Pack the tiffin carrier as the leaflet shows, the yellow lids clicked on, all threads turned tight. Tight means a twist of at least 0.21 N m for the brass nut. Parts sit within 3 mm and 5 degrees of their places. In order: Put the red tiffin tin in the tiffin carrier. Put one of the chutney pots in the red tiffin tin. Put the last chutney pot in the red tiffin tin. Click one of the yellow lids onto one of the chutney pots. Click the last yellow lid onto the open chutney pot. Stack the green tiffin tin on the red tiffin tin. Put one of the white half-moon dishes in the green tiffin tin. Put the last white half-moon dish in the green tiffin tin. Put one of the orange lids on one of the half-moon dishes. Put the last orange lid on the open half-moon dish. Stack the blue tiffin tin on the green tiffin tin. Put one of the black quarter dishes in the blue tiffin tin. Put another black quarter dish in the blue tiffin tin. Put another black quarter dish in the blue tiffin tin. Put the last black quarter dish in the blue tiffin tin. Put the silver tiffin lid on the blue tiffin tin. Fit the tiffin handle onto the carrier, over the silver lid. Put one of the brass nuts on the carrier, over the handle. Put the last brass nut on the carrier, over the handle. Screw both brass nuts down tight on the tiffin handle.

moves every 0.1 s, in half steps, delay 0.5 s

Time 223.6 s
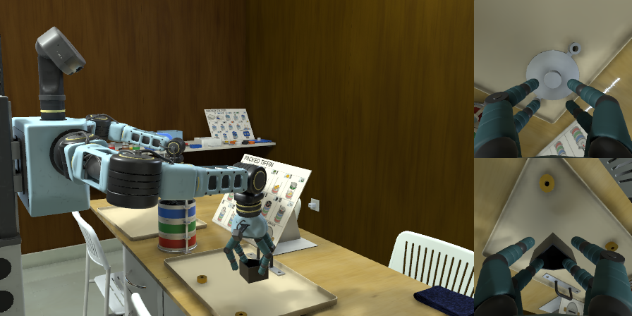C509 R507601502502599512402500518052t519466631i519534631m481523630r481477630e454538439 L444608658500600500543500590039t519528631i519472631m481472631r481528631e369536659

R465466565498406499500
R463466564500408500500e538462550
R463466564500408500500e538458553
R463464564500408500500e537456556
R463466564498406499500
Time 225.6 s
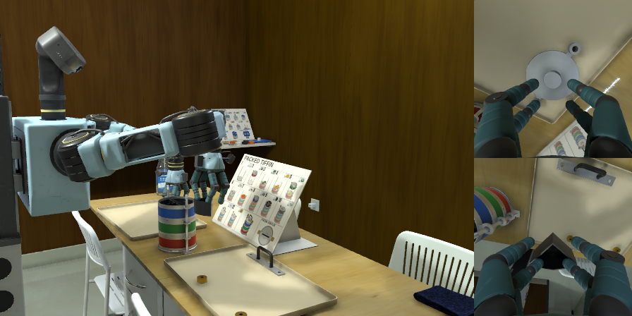C509 R479574554495600492578499437052t519466631i519534631m481523630r481477630e477520484 L444608658500600500543500590039t519528631i519472631m481472631r481528631e369535659

R462466562500408500500
R462466564502406501500e486486564
R462466562502406501500
R462466562502406501500
R463468560502406501500
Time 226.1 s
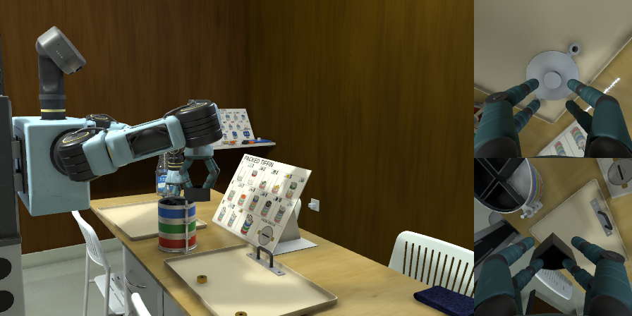C509 R471568568501600491600499499052t519466631i519534631m481523630r481477630e477518498 L444608658500600500543500590039t519528631i519472631m481472631r481528631e369535659

R466472559502406501500
R468482555502408501500
R471504550502420501500
R474530543502434501500
R482564527502458501500
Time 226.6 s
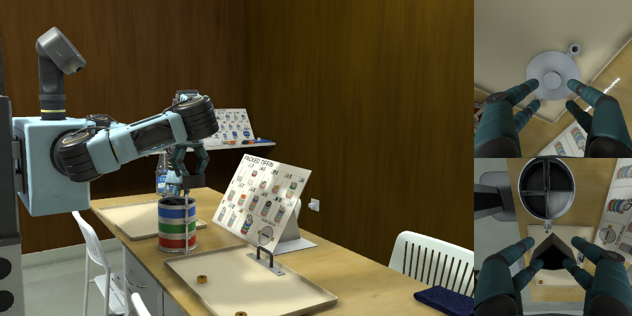C509 R463560583506600494574500567052t519466631i519534631m481523630r481477630e474515511 L444608658500600500543500590039t519528631i519472631m481472631r481528631e369535659

R491590513
R496592503
R498578499e507530504
R497548496
hold
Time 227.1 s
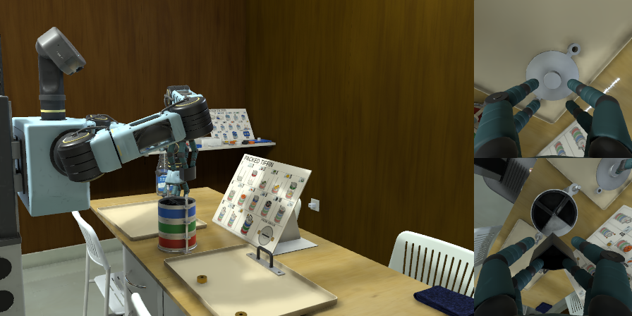C509 R458562593507600498529500596052t519466631i519534631m481523630r481477630e471518520 L444608658500600500543500590039t519528631i519472631m481472631r481528631e369535659

hold
hold
hold
hold
hold
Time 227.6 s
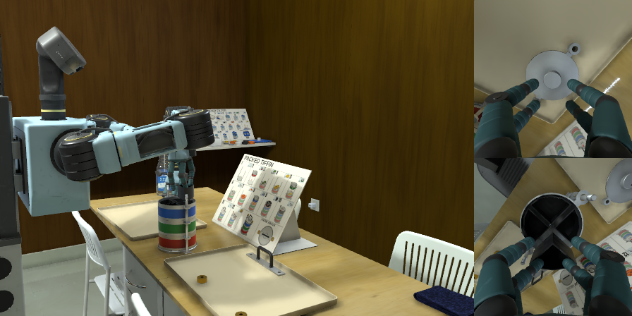C509 R457577594507600498526500597052t519466631i519534631m481523630r481477630e473523521 L444608658500600500543500590039t519528631i519472631m481472631r481528631e369535659

R502500496
R503500495
hold
R500498496
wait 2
R497506496m500505501r500495501
R497516496m500508502r500493502
